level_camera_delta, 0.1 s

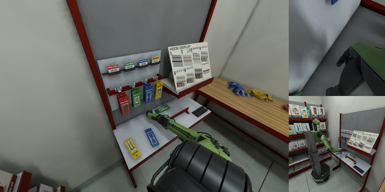R 65 662 610, 3 26 96, -98 18 -2, 40, tips 15 9 124, 15 84 125, 6 43 74, -10 41 66. Base. Head -44 38. Camera 730, 0 62 79, 100 0 0

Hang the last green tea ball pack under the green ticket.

R539506528491519500501t500500500i500500500m500500500r500500500 B500500500 E500500
